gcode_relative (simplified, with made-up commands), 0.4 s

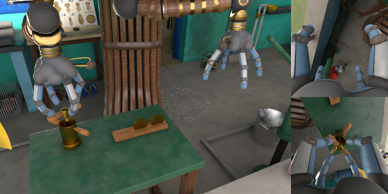R 631 -219 173, 1 0 -100, 73 -69 1, 69, tips 0 -45 179, 45 0 179, 1 44 179, -46 0 179. L 446 419 184, 13 6 -99, 1 -100 -6, 195, tips 0 110 179, 110 0 179, 0 -110 179, -110 0 179. Base. Camera 1266 27 609, -84 4 -54, 4 100 1

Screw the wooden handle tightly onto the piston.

T1 G91 G1 X-14.9 Y-11.8 Z55.5 A-0.1 B-2.7 C0.1 S128.1
T1 M100 (thumb) 0.0 -21.5 -1.8
T1 M100 (index) 21.7 0.0 -0.4
T1 M100 (middle) 2.4 22.4 -1.7
T1 M100 (ring) -22.3 0.0 -0.7
T2 G91 G1 X0.5 Y0.1 Z-0.3
